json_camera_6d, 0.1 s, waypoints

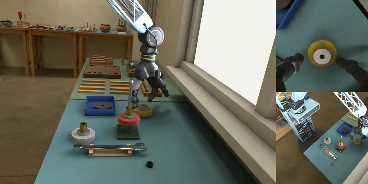R 25 38 997, -9 94 33, 68 -19 71, 72, tips 0 -54 176, 30 124 157, 0 42 172, -30 125 157. Camera 441, 8 -94 -34
{"arm": {"position": [0.025, 0.038, 0.997], "rotation": [-0.725, -0.291, 0.624, 0.683, -0.188, 0.706], "gripper": 0.072, "thumb": [0.000, -0.054, 0.176], "index": [0.030, 0.124, 0.157], "middle": [0.000, 0.042, 0.172], "ring": [-0.030, 0.125, 0.157]}}

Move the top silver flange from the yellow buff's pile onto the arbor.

{"arm": {"position": [0.025, 0.040, 0.998], "rotation": [-0.726, -0.289, 0.624, 0.683, -0.194, 0.704], "gripper": 0.062, "thumb": [0.000, -0.047, 0.173], "index": [0.030, 0.124, 0.158], "middle": [0.000, 0.039, 0.170], "ring": [-0.030, 0.124, 0.158]}}
